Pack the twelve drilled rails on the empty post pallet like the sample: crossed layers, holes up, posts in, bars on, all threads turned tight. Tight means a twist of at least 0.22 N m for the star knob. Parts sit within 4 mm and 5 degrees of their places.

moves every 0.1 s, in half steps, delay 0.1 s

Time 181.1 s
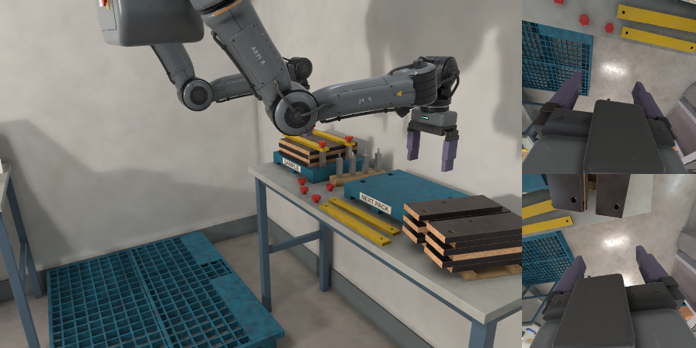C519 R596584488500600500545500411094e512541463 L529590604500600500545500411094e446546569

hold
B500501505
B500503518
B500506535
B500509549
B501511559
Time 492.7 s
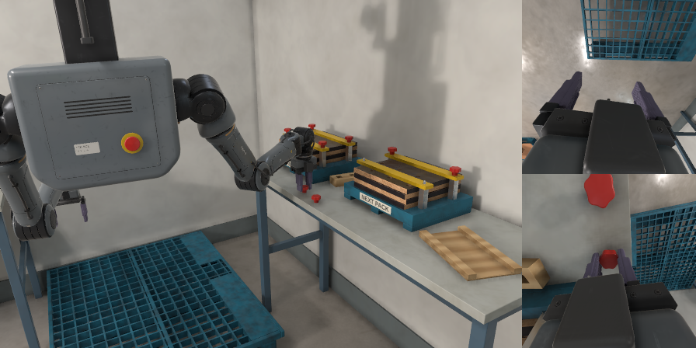C519 R535655637503600502411503455032e486613560 L313665600500600500595500530094e333622513

R526440473508496484500
R536430462509496480500
R544428451511494480500e512516453
R550426445509494480500e511514455
R551426443509494480500e516510459
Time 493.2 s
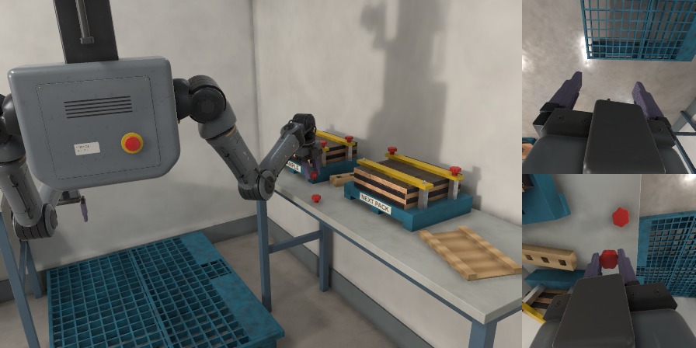C519 R545636626520597512415523452032e490617548 L313665600500600500595500530094e333622513

R551428443508494482500e518506466
R553436442505494485500
R560446440502494488500
R567460438501494492500
R574474438500494494500
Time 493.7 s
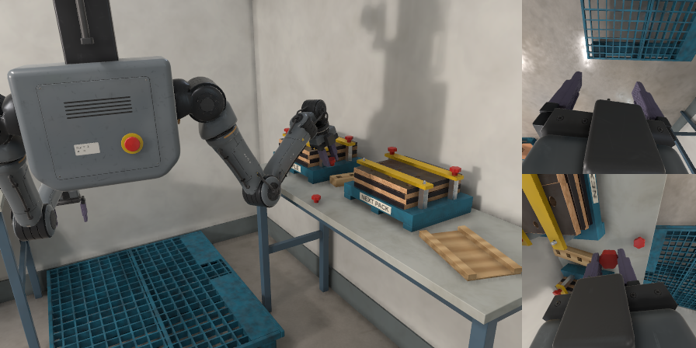C519 R561620609532593518423536448032e494617542 L313665600500600500595500530094e333622513

R579486436499496496500
R581492434497496497500
R583494435496496499500
R583496435496496499500
R582496433496496501500
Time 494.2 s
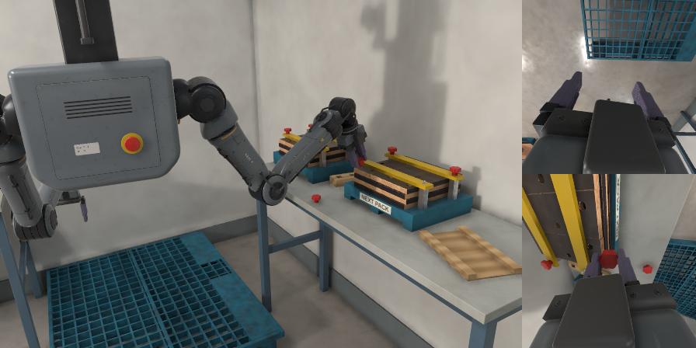C519 R584617591533593518426537444032e500614542 L313665600500600500595500530094e333622513

R582496433494496504500
R581494434494494506500
R579494434494494506500
R580494432493496508500
R577494433490494509500
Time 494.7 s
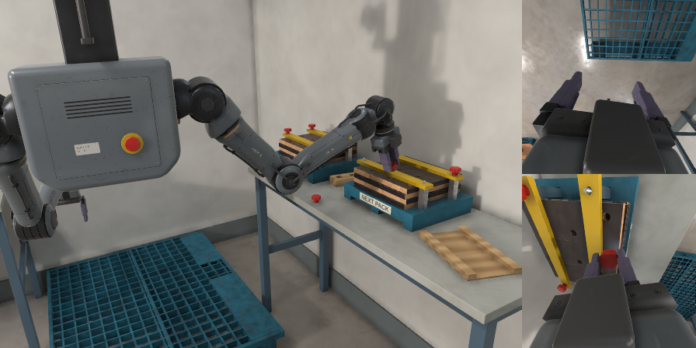C519 R606616573525596514426529438032e514604542 L313665600500600500595500530094e333622513

R570494441492494510500
R559494450493496508500
R539496465494498504500
R522498478496492501500
R510500491491454497500
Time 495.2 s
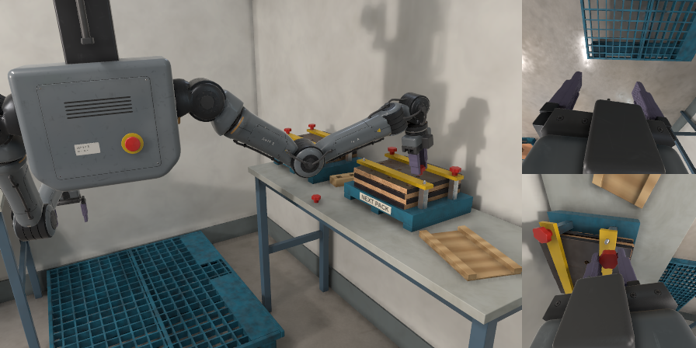C519 R620615561519598510429520433032e526591538 L313665600500600500595500530094e333622513

R503500497484416492500
R500500500480398491500
R500500500480396491500
R500500500482396492500e510482501
R500500500482396490500
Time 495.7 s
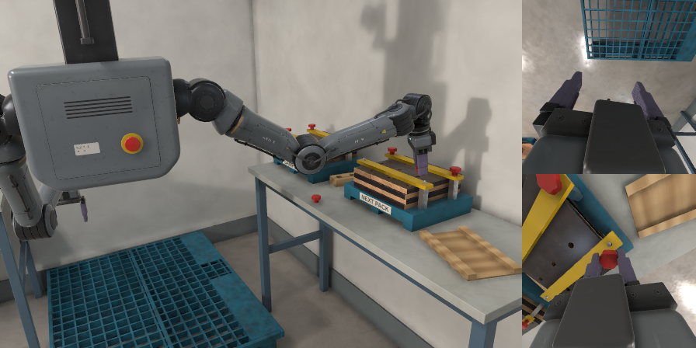C519 R620615561518598509513507401032e528588538 L313665600500600500595500530094e333622513

R500500500480396489500
R500500500480396491500e519474494
R500498500480394491500e524464491
R502498501480394491500
R500500500480396491500e522464484
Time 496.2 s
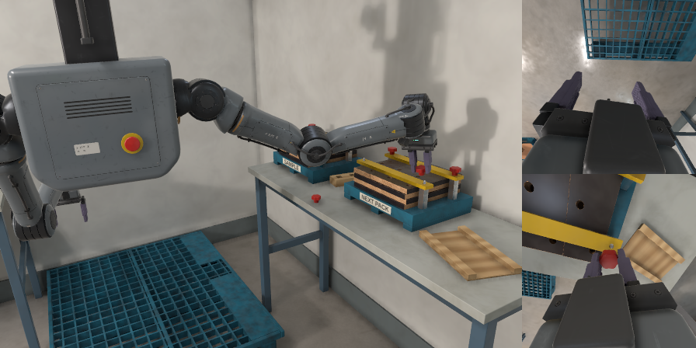C519 R621615561519598509590487459032e533581536 L313665600500600500595500530094e333622513

R498500499480396491500
R500498500482396490500e510484491
R500500500482396492500e501498498
R500502500480396491500e498504499
R500500500480396489500e501500498
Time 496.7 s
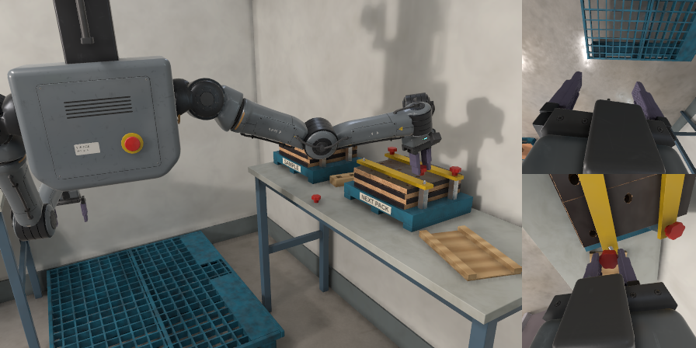C519 R620615561518598509580480557032e535577534 L313665600500600500595500530094e333622513

R500500500480394489500e500502500
R500500500482402490500e497504501
R500500500489440494500
R500500500494480498500e499502502
R500500500498496499500
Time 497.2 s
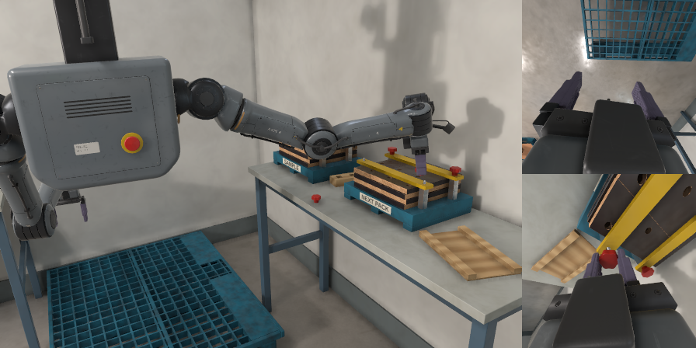C519 R620615561519598509525486596032e535577534 L313665600500600500595500530094e333622513

R500500500
hold
hold
R503504499
R504510499
R507516498
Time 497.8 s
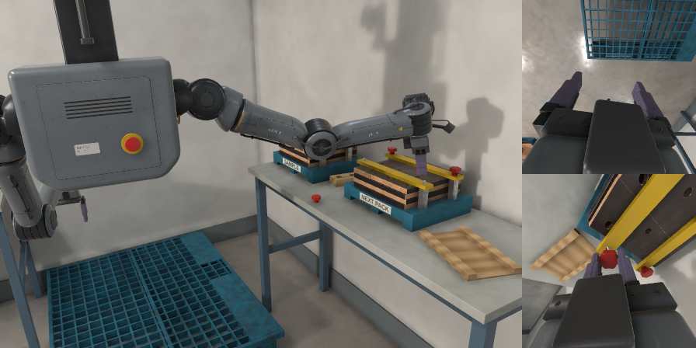C519 R621616561519598509525486596032e535578534 L313665600500600500595500530094e333622513

R509516499
R507514498
R507512498
R504508499
R504504501
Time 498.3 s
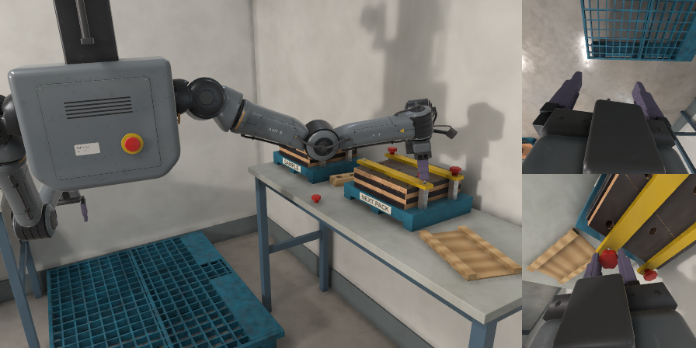C519 R623620560518598509525486596032e536577531 L313665600500600500595500530094e333622513

R504504501
R504504501
R505504504
R505504504499500502500
R504506501495500509500
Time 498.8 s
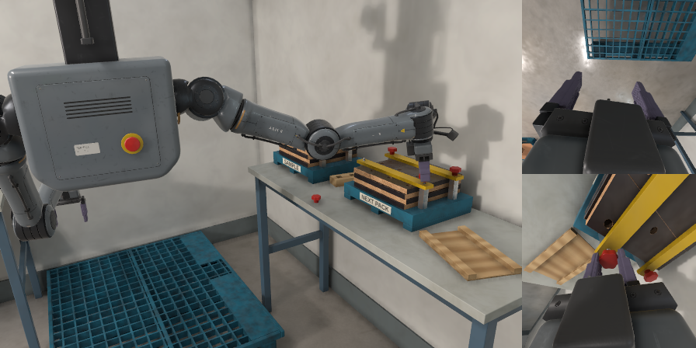C519 R624621561518598509525486596032e536576530 L313665600500600500595500530094e333622513

R500506500492500518500
R498506499488500523500
R498506499489500521500
R500504500494500513500
hold
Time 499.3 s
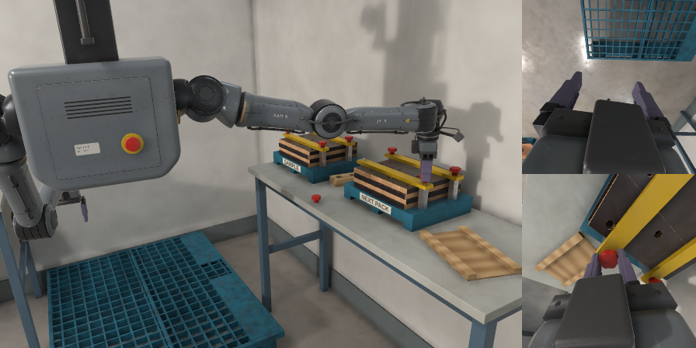C519 R624622561502600501526499597032e541559534 L313665600500600500595500530094e333622513

hold
hold
R497502497499546502500
R497504497499590502500
R496504499499604502500e496516505
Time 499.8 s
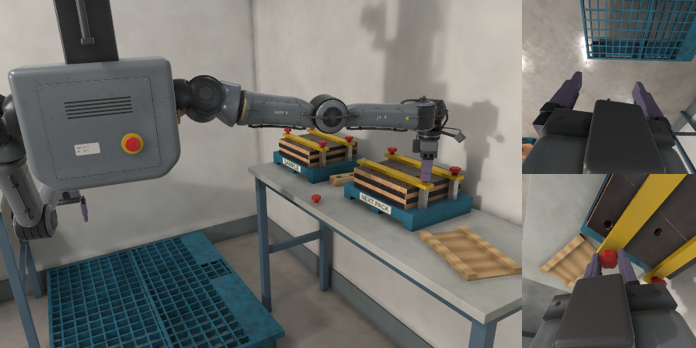C519 R624622561501600501548499588032e540562534 L313665600500600500595500530094e333622513

R496504499499606502500
R496504499499606502500
R496504501499608502500
R496504501502606501500
R497504501502606501500
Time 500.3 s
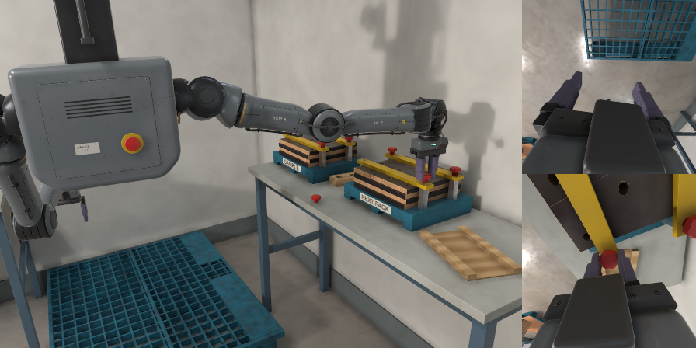C519 R624622560501600499600499506032e538569536 L313665600500600500595500530094e333622513

R497504501502606501500
R497504501500606500500
R497504501500606500500
R499504502502608501500
R499504502503608499500
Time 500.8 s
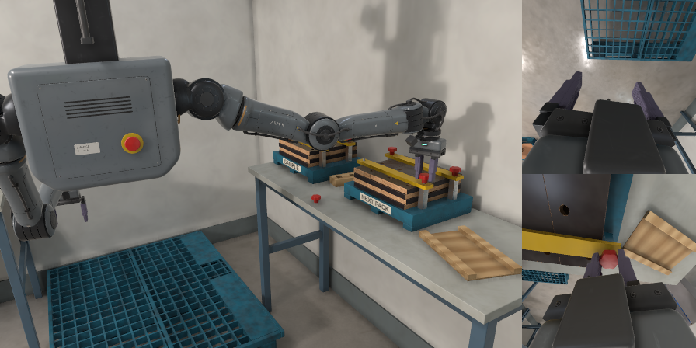C519 R624622560500600499558499418032e536573539 L313665600500600500595500530094e333622513

R499504502501606498500
R499504502500606500500
R501504503500606500500
R500504500501606498500
R500504500501606498500
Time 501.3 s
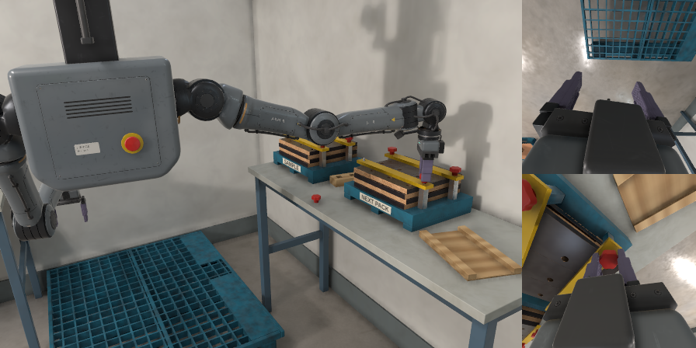C519 R624622561499600499461499408032e537568542 L313665600500600500595500530094e333622513

R502504501501606498500
R502504501501606498500
R502504501501606498500
R502504501499606497500e503488503
R502504501499606497500e502500501
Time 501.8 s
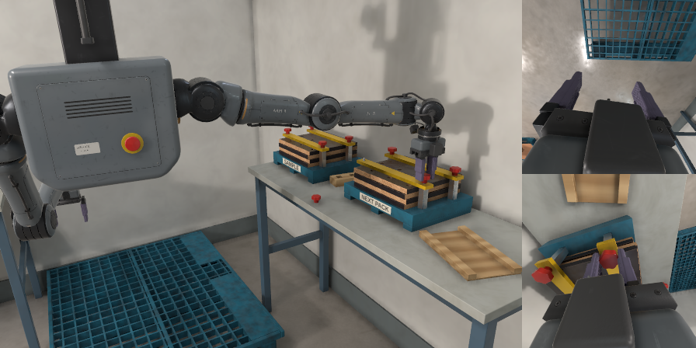C519 R624622561499600500401499485032e538559545 L313665600500600500595500530094e333622513

R503504499501606498500e500502500
R503504499500606500500e499508497
R501504498498606499500e498508499
R501504498499606497500e499502502
R501504498498606499500e500502500
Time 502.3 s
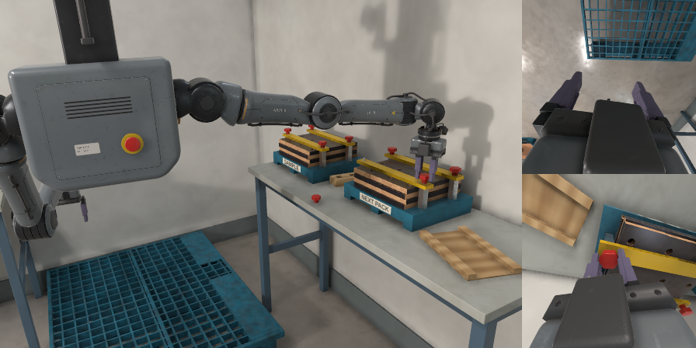C519 R624622561500600501435499576032e538559545 L313665600500600500595500530094e333622513

R501504498498606499500e499500502
R501504498498598499500
R501504498498560499500
R501504498498520499500
hold
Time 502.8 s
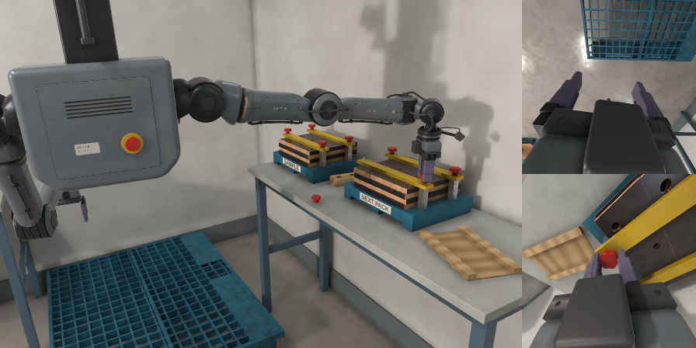C519 R624622561500600501507499600032e538557545 L313665601500600500595500530094e333622513

hold
R499504497498498499511
hold
hold
hold
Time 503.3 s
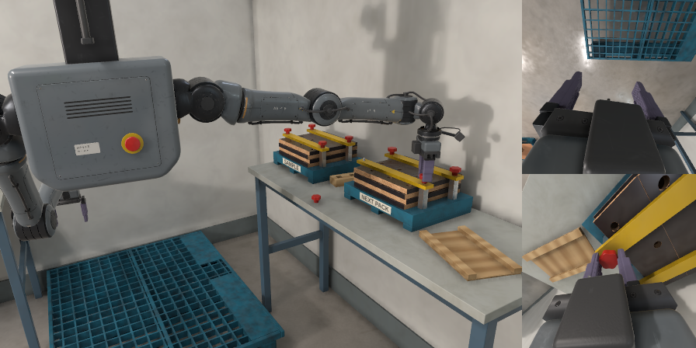C519 R624622561500600501508499600035e538557546 L313665601500600500595500530094e333622513

hold
hold
R502498501500492500500
R502498501500454500500
R500500500500412500500e497526495
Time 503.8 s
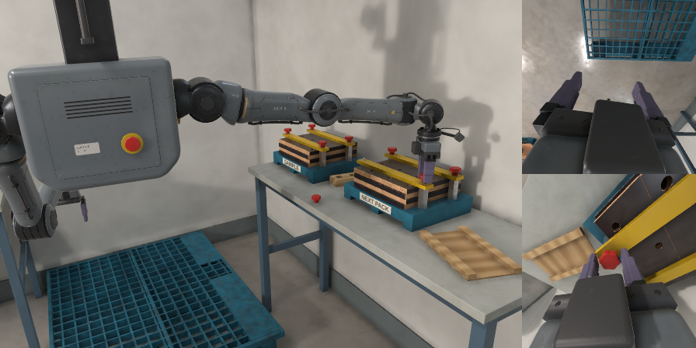C519 R624622561500600500500500600043e538558545 L313665600500600500595500530094e333622513

R500500500500394500500
R500500500500390500500
R500500500500390500500
R500502500500392500500
R500502500502392501500
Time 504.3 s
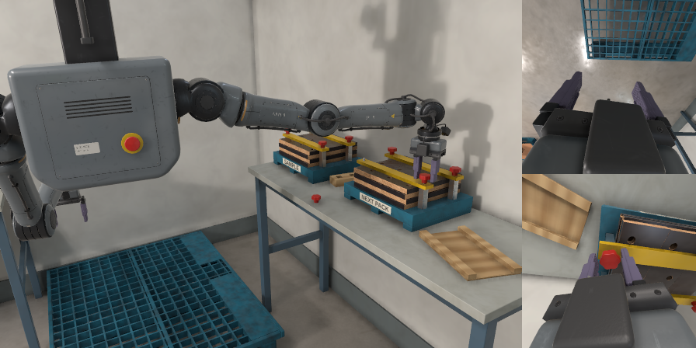C519 R624622561500600500415500553043e537567543 L313665600500600500595500530094e333622513

R500500500502390501500
R500498500500392500500
R498500499500392500500
R500500500500392500500
R500502500500392500500
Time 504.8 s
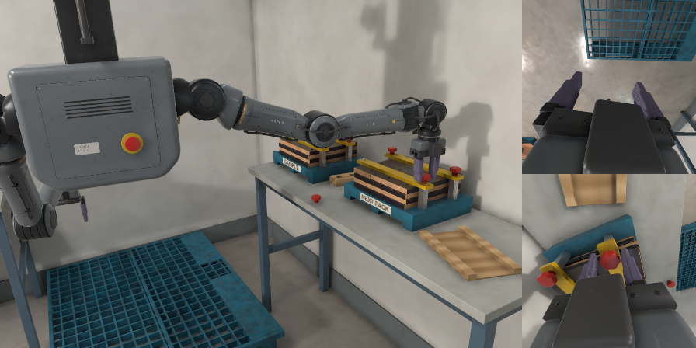C519 R624622561500600500412500453043e536573539 L313665600500600500595500530094e333622513

R500500500502392501500e507492485
R501500498501392503500
R501498498500392500500
R500500500500392500500
R499502502500392500500
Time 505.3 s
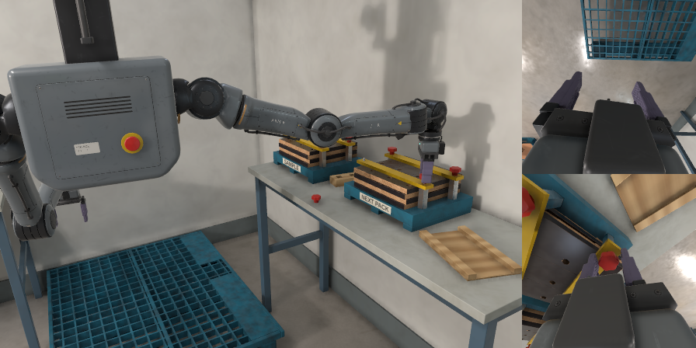C519 R624622560500600500497500400043e538568536 L313665600500600500595500530094e333622513

R500500500502392501500e514460490
R500498500502392501500
R500498500500392500500
R500500500500392500500
R500500500500390500500e503490499
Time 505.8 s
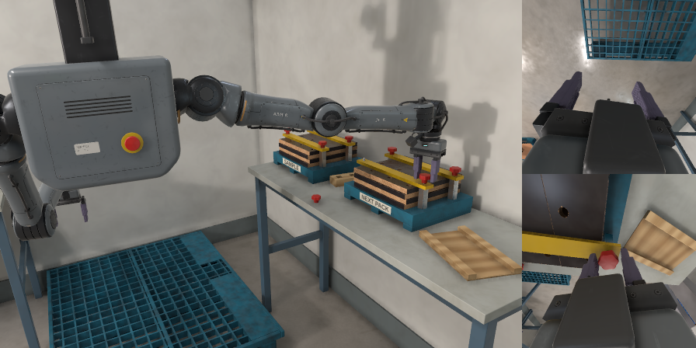C519 R624622561500600500585500447043e541560534 L313665600500600500595500530094e333622513

R502500501500390500500
R500502500500392500500e500500500
R500500500500392500500
R500500500500390500500e499506502
R500498500500390500500
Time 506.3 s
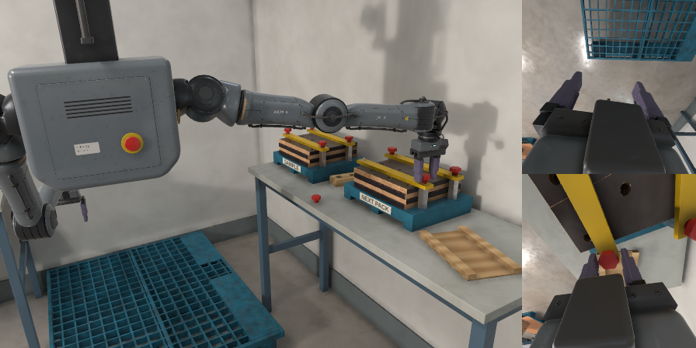C519 R624622561500600500588500547043e541559534 L313665600500600500595500530094e333622513

R500500500500392500500e500500500
R500500500500392500500
R500502500500390500500e499504502
R500500500500390500500
R500500500500398500500
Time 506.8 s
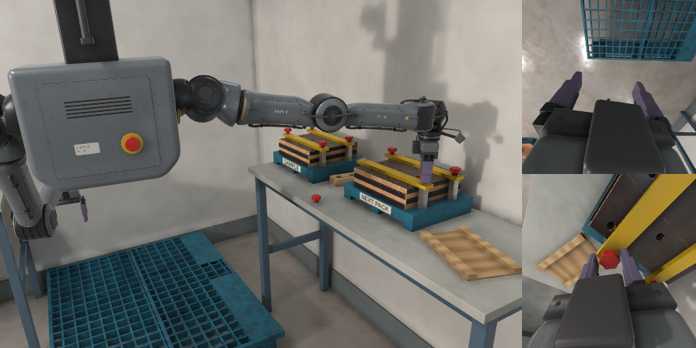C519 R624622561500600500504500600043e541559534 L313665600500600500595500530094e333622513

R502498501501438498500
R502498501501478498500
hold
R500500500500500500480
R500500500
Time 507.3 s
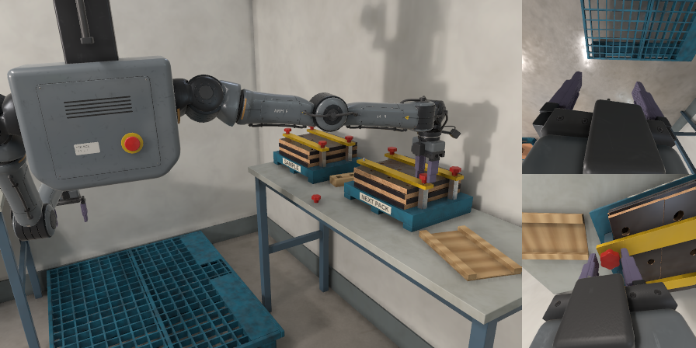C519 R624622561501600500465500594043e541558534 L313665600500600500595500530094e333622513

hold
hold
hold
hold
R500500500500508500490
R500500500500548500490e495524503
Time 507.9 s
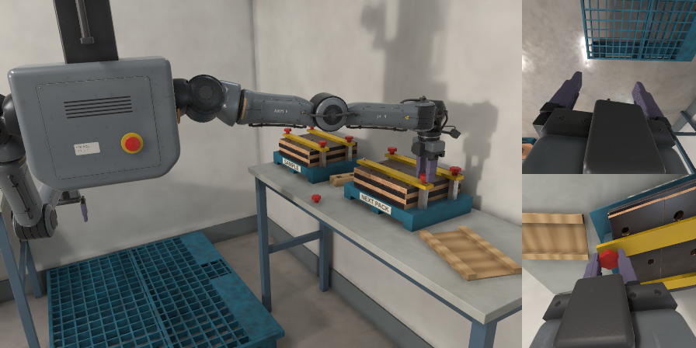C519 R624622561501600500466500594032e541558534 L313665600500600500595500530094e333622513

R500500500500588500500
R500502500500606500500
R500500500502610501500
R500500500500608500500
R501502503500608500500
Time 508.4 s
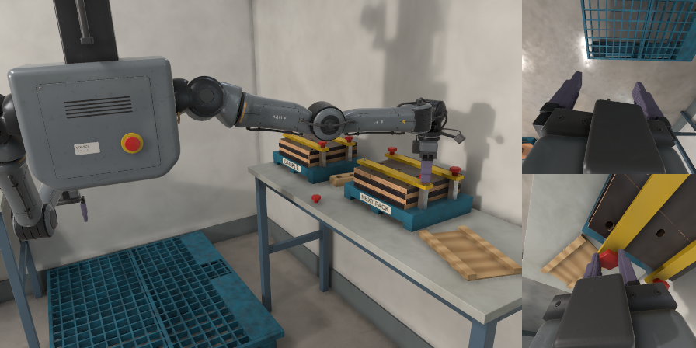C519 R624622560500600500550500587032e539567535 L313665600500600500595500530094e333622513

R501502503501610498500
R502500501501610498500
R502500501501608498500
R502502501501608498500
R502502501499608497500
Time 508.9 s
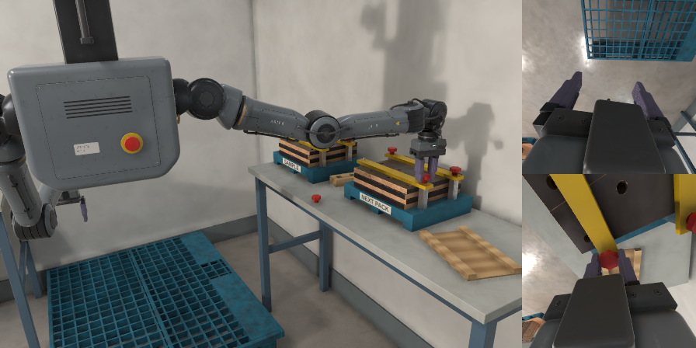C519 R624622561499600500600501500032e536572538 L312665600500600500595500530094e333622513

R502500501499608497500
R503502499499608497500
R504502499499608497500
R503502499498608499500
R503502499498610499500
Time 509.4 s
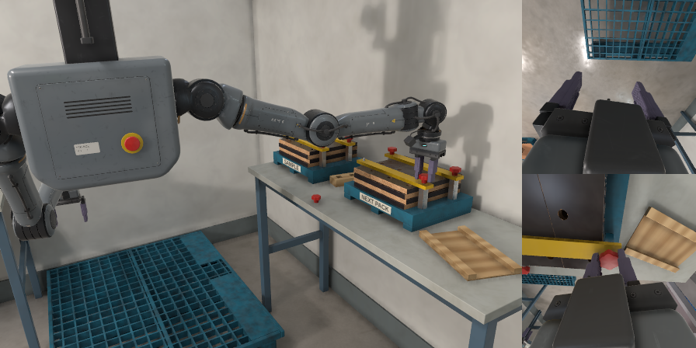C519 R624622561499600501550501414032e537568542 L313665600500600500595500530094e333622513

R503502499498608499500
R501502498498608499500
R501502498498608499500
R501502498498608499500e503482505
R501502498498610499500e499500502
